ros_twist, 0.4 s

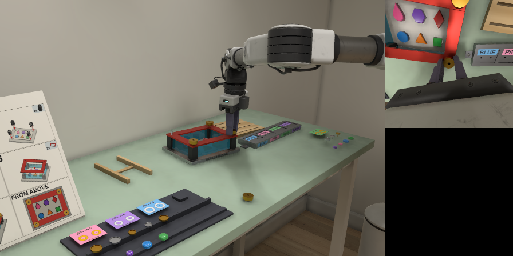R 727 96 73, 1 0 -100, 20 -98 0, 24. Base. Camera -21 1127 499, 63 -71 -32, -74 -67 3

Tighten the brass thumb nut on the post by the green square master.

twist: {linear: {x: 0.000, y: 0.000, z: 0.000}, angular: {x: 0.00, y: 0.00, z: -0.61}}
gripper: {position: 0.039}
cmd_vel: {linear: {x: 0.000, y: 0.000}, angular: {z: 0.000}}
